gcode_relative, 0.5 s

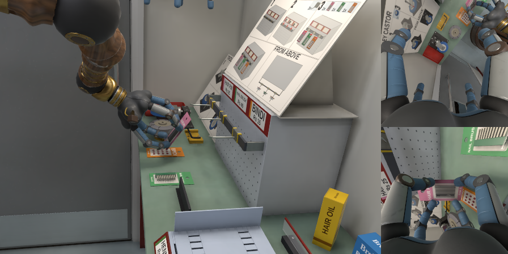R 625 281 99, 81 15 -57, -53 62 -58, 71, tips 0 -46 178, 45 0 178, -1 45 178, -46 0 178. L 625 537 477, 0 0 -100, 0 -100 0, 195, tips 0 110 179, 110 0 179, 0 -110 179, -110 0 179. Base. Camera 670 -653 492, 2 93 -37, 100 1 6

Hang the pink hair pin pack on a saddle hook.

T1 G91 G1 X-3.3 Y8.0 Z21.2 A3.7 B-19.3 C-0.3 S56.3
